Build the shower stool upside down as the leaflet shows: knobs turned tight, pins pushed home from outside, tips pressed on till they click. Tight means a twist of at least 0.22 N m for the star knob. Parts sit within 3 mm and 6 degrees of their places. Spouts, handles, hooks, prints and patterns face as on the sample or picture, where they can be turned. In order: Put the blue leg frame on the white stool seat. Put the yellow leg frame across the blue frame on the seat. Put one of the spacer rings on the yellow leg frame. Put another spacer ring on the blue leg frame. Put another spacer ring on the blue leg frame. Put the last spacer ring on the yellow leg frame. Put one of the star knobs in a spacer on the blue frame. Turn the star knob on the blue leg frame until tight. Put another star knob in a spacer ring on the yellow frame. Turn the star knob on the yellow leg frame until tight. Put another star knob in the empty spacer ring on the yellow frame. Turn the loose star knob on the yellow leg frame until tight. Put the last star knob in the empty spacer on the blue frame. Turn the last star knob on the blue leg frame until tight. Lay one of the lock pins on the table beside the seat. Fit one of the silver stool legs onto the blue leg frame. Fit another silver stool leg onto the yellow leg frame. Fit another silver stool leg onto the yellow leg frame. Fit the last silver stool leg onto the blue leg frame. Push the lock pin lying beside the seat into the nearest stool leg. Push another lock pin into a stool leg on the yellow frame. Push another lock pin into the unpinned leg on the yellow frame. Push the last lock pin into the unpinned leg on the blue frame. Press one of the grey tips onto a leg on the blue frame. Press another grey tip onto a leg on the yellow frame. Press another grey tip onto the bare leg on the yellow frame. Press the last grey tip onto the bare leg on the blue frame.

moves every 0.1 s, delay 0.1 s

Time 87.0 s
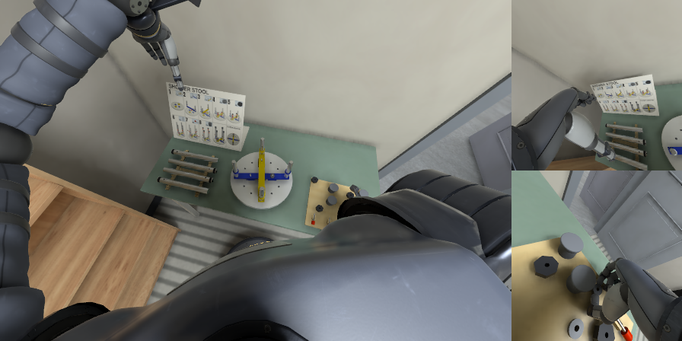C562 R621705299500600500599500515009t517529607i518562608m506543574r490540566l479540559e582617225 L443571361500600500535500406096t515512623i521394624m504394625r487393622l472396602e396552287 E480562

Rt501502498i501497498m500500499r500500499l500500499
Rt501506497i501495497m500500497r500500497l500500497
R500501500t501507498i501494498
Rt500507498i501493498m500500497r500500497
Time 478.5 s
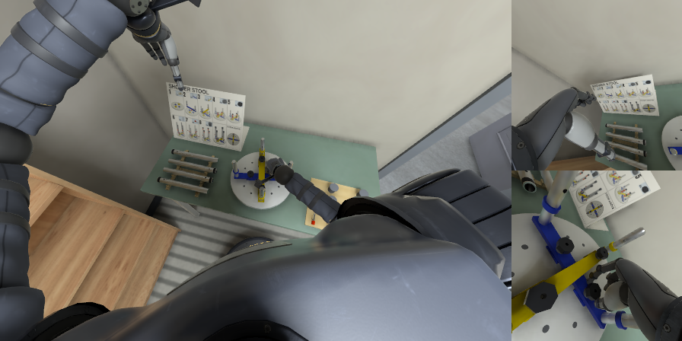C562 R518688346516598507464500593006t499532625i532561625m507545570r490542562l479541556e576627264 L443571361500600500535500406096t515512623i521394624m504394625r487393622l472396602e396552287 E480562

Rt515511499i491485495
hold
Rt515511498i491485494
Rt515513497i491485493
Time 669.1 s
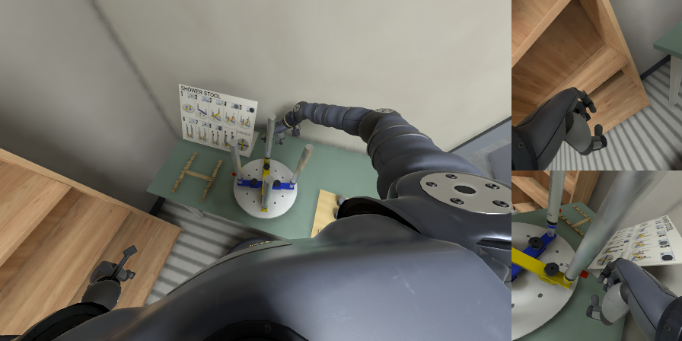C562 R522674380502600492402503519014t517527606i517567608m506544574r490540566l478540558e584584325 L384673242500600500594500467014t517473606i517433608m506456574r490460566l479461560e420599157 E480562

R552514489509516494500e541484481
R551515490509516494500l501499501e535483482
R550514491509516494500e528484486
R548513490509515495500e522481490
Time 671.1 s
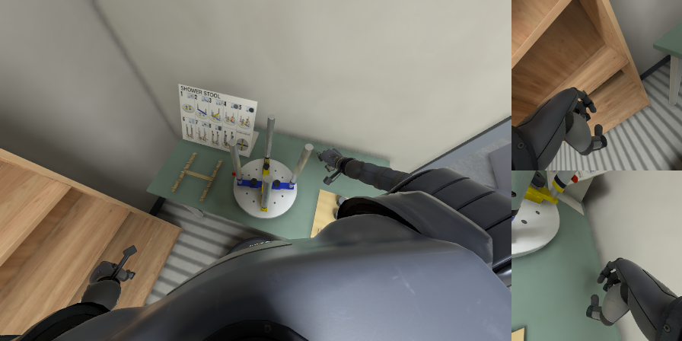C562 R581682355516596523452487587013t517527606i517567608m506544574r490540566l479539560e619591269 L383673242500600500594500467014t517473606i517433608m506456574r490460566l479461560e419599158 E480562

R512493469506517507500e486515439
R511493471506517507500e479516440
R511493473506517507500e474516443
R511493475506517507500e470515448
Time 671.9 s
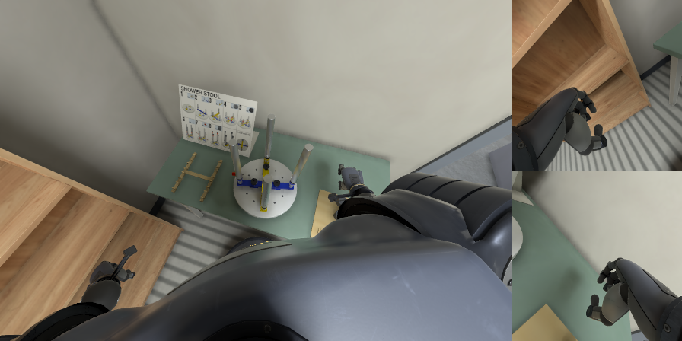C562 R591674333511594533504466594013t517527606i517567608m506544574r490540566l479539560e601603224 L384673242500600500594500467014t517473606i517433608m506456574r490460566l479461560e419599158 E480562

R512494483504518504500
R509496487503514503500e476505484
R504499494
hold
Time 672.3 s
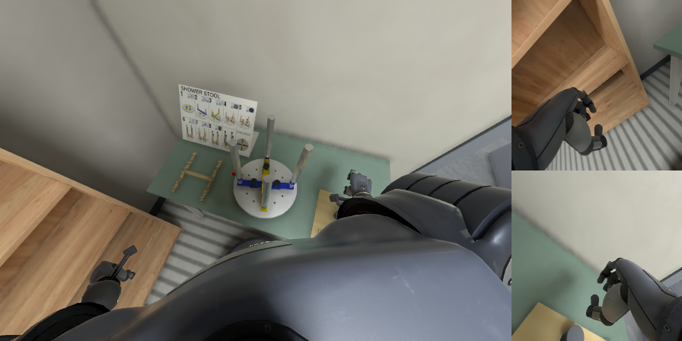C562 R597671325514593535530462587013t517527606i517567608m506544574r490540566l479539560e588606213 L384673242500600500594500467014t517473606i517433608m506456574r490460566l479461560e419599158 E480562

R500502501500500500500
hold
R503499497501504501500
R508496491502512503500
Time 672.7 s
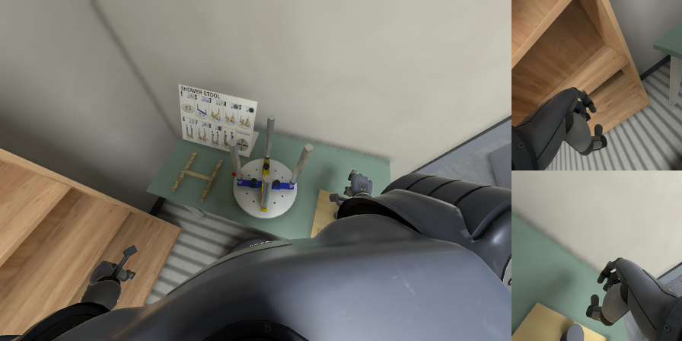C562 R596671325514593535530462587013t517527606i517567608m506544574r490540566l479539560e587606213 L383673242500600500594500467014t517473606i517433608m506456574r490460566l479461560e419599158 E480562

R511495488503517504500
R512495487503519503500
R513495488502519503500
R512496488502519504500e475508497
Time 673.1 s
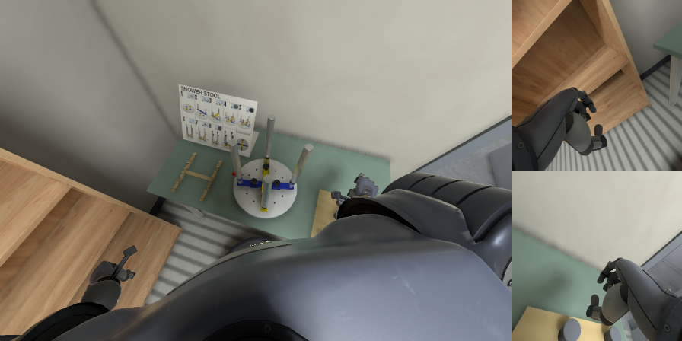C562 R602669320518592535553461575013t517527606i517567608m506544574r490540566l479539560e573610208 L384673242500600500594500467014t517473606i517433608m506456574r490460566l479461560e419599158 E480562

R511496488502519504500e481506498
R511497487502519503500e490502499
R510499485501518503500e499499499
R508501484501518504500e504497499
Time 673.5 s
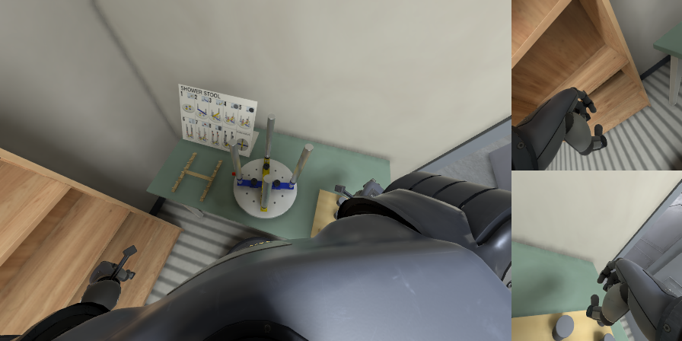C562 R607667315522592532574463556013t517527606i517567608m506544574r490540566l479539560e568611208 L384673242500600500594500467014t517473606i517433608m506456574r490460566l479461560e419599158 E480562

R507502482501519505500e506497498
R505504480500519505500e508496498
R503506477499518505500e509495498
R502508475499518506500e510494497
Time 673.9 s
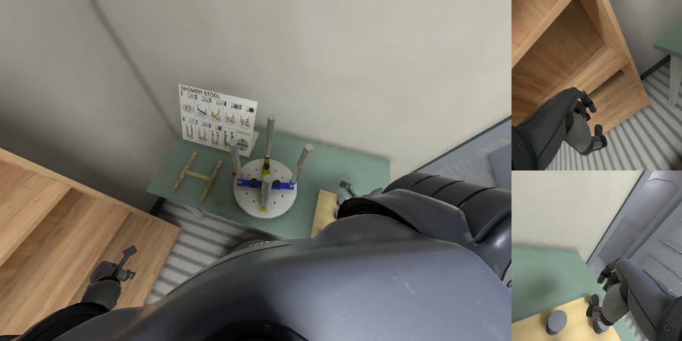C562 R609668306524594526589468533013t517527606i517567608m506544574r490540566l479539560e571610207 L384673242500600500594500467014t517473606i517433608m506456574r490460566l479461560e419599158 E480562

R500511472499518507500e510493497
R497514470498518507500e511492496
R494517466497517507500e513490496
R492520463497517508500e517487495
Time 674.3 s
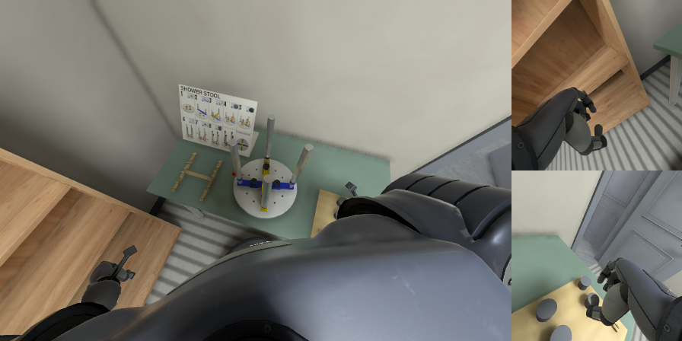C562 R609672294520596519597478509013t517527606i517567608m506544574r490540566l479539560e576606205 L384673242500600500594500467014t517473606i517433608m506456574r490460566l479461560e419599158 E480562

R490522461497517509500e519485496
R489523460496517509500e521485497
R489524459496516509500e522485499
R490524460496516509500e522485500
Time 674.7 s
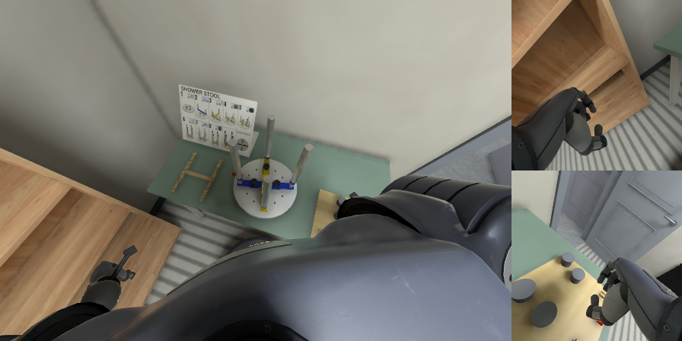C562 R604681276512599510598490485013t517527606i517567608m506544574r490540566l479539560e584600204 L384673242500600500594500467014t517473606i517433608m506456574r490460566l479461560e419599158 E480562

R491520465497514509500e520487502
R493516473498511507500e512491500
R495510484498507504500e503496499
R497505493
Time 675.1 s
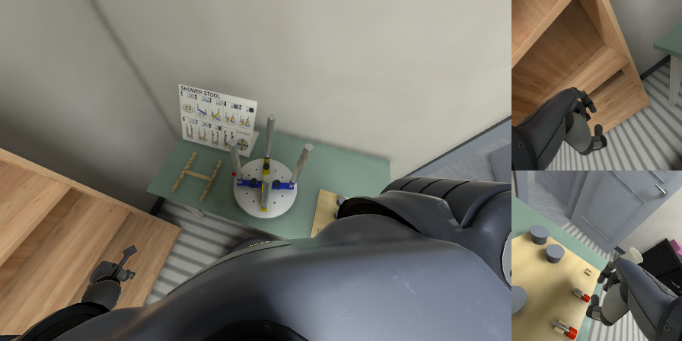C562 R601688263503600506595499468013t517527606i517567608m506544574r490540566l479539560e589596204 L383673242500600500594500467014t517473606i517433608m506456574r490460566l479461560e419599158 E480562

hold
hold
hold
hold
hold
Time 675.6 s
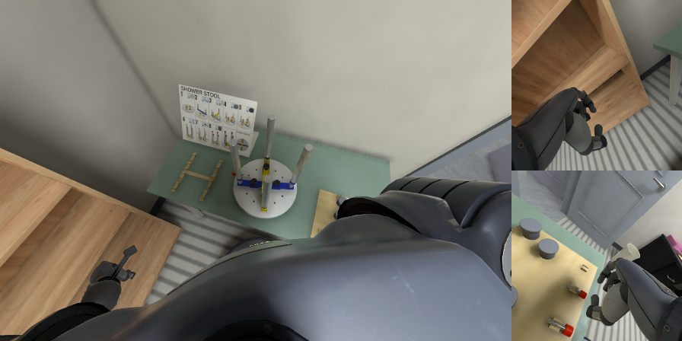C562 R600690262502600504594500466013t517527606i517567608m506544574r490540566l479539560e589596204 L383673242500600500594500467014t517473606i517433608m506456574r490460566l479461560e419599158 E480562

hold
R500512502501502500500
R499523504501504500500
R499529503500504500500
R500529502500503500500e494516511
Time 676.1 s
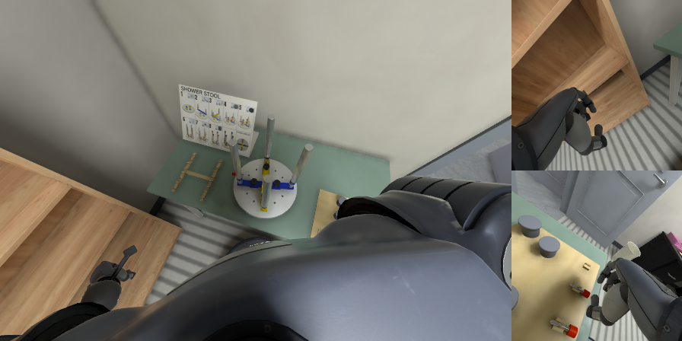C562 R600694263502600505593500463013t517527606i517567608m506544574r490540566l479539560e587600206 L384673242500600500594500467014t517473606i517433608m506456574r490460566l479461560e419599158 E480562

R500525501e497512510
R500519500
R500511500
hold
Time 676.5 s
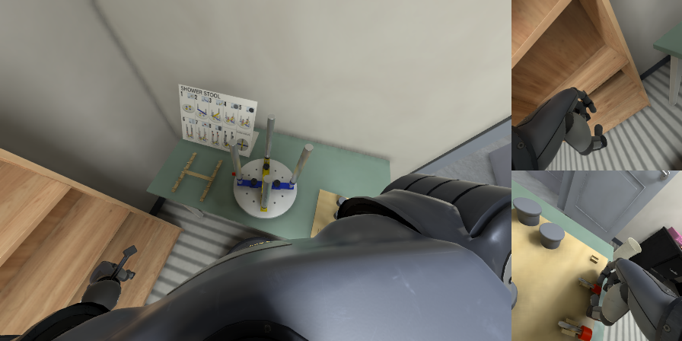C562 R600704263502600505592500461013t517527606i517567608m506544574r490540566l479539560e585606210 L384673242500600500594500467014t517473606i517433608m506456574r490460566l479461560e419599158 E480562

hold
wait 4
Rt500505500i500495500
hold
Ri501495500
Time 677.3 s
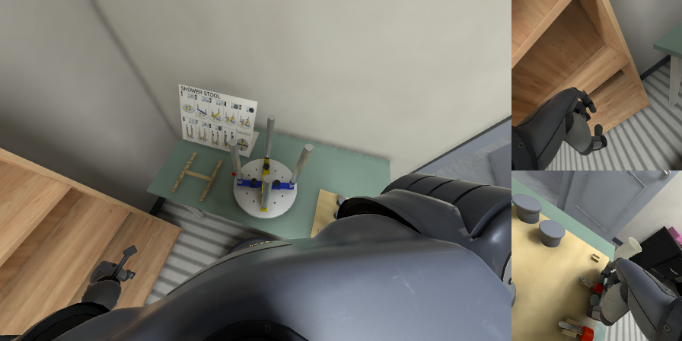C562 R600705263502600505592500461010t517529606i517565608m506544574r490540566l479539560e585606210 L384673242500600500594500467014t517473606i517433608m506456574r490460566l479461560e419599158 E480562

Ri501495500
Rt500501500i501495500
Rt500501500i500499500
Rt500503500
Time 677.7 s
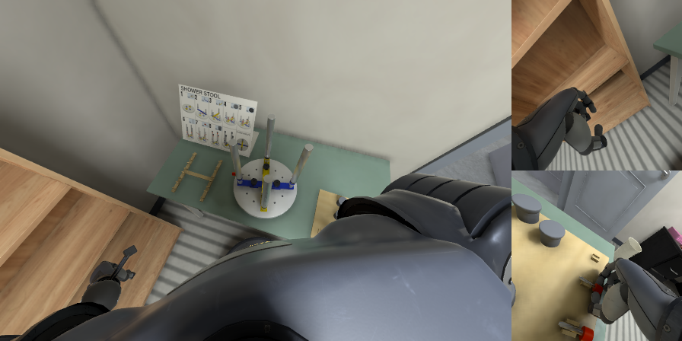C562 R600705263502600505592500461005t517532606i518560608m506544574r490540566l479539560e584606210 L384673242500600500594500467014t517473606i517433608m506456574r490460566l479461560e419599158 E480562

Rt501507496i501491495m500500499r500500499l500500499
R500502500t502515492i503483490m500500497r500500497l500500497
R500503500t503521486i505477484l501500497
Rt503520488i505479486m500500497r500500497
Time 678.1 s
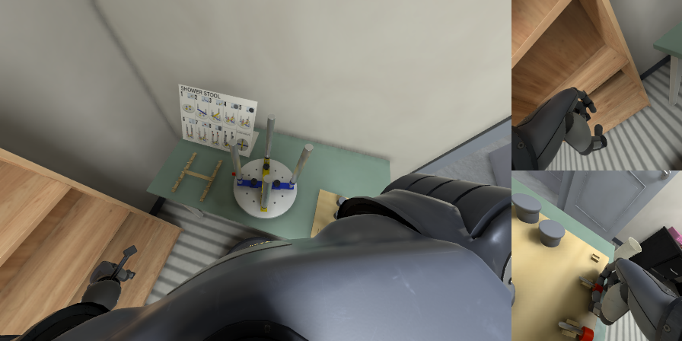C562 R600706263502600505592500461001t518535605i519559607m507544572r490540564l479539557e584606210 L384673242500600500594500467014t517473606i517433608m506456574r490460566l479461560e419599158 E480562

Rt503521488i504478485m500500497r500500497l501501497
Rm500500497
Rm500500497r500500497l500500498
Rm500500497r500500497l500500498
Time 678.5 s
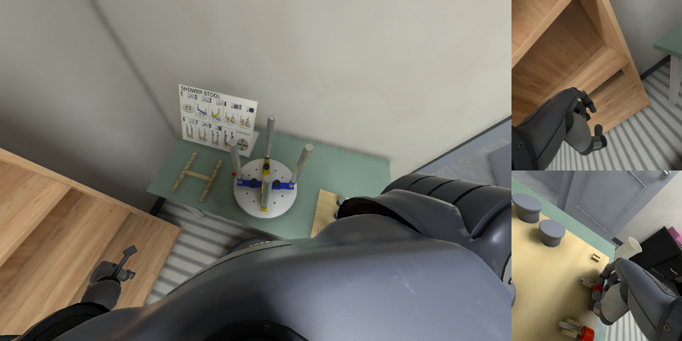C562 R600705263502600505592500461001t518536605i518559607m507544568r490540561l479540555e584606210 L384673242500600500594500467014t517473606i517433608m506456574r490460566l479461560e419599158 E480562

hold
Rm500500497r500501497l500501498
R500494500
R499482500
